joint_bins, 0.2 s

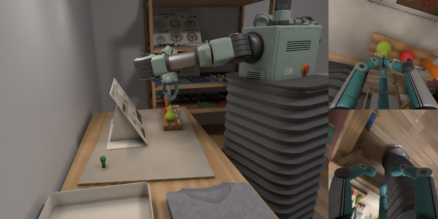R joints 113 59 -91 131 -109 119 43, 348 -260 1140, 0 0 -100, -98 17 0, 35, tips 0 -26 132, 22 13 132, -22 13 133. L joints 69 59 -69 116 -139 121 39, 425 308 978, -2 0 -100, 91 42 -2, 3, tips 0 10 146, 8 -4 147, -9 -4 147. Torso joints 427. Base. Camera -647 893 1306, 85 -43 -30, -46 -89 -3

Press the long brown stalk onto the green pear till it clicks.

128 128 128 128 128 128 128 62 128 128 128 128 128 128 128 128 128 125 128 128 127 127 125 129 0 128 128 128 128 128 128 128 128 128 128 128 128 128
